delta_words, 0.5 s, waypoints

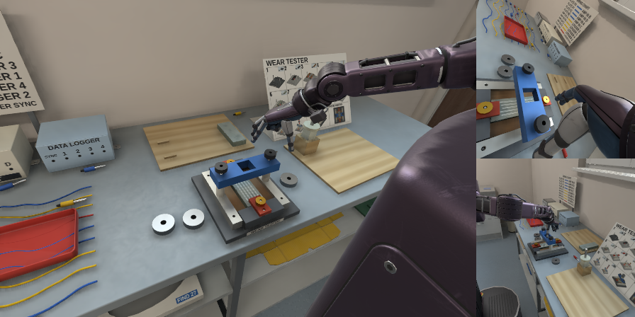R 113 345 521, 0 100 0, -93 0 38, 81, tips 12 -10 103, 20 88 105, 5 89 105, -8 33 56, -18 33 50. Base. Camera 514, 4 61 79, 100 -7 0

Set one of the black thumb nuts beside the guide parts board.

R down 12 near 1 tipaway 0 close 31t500519501i500482501m501483500r500500500l499500500 B500500500
